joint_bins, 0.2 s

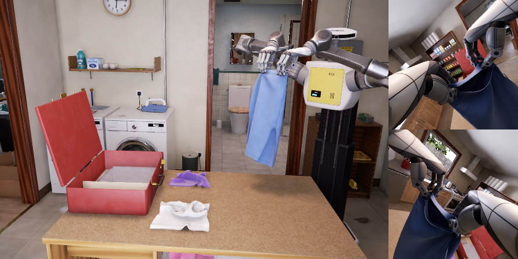R joints 108 57 -83 118 57 -63 85, 674 -25 610, 32 14 -94, 91 23 35, 1, tips 19 49 131, 17 68 136, 5 65 136, -12 58 131. L joints 81 56 -48 115 60 -70 54, 693 84 608, 29 -20 -94, -85 40 -35, 0, tips 19 -53 130, 27 -65 136, 7 -64 136, -11 -57 132. Torso joints 864. Base. Camera 1932 929 729, -62 -74 -27, -77 64 1

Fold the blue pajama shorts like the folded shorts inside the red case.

124 138 131 125 137 146 106 0 128 128 128 128 128 128 128 128 128 128 128 128 136 119 123 129 115 112 148 0 128 128 128 128 128 128 128 128 128 128 128 128 128 128 128 128
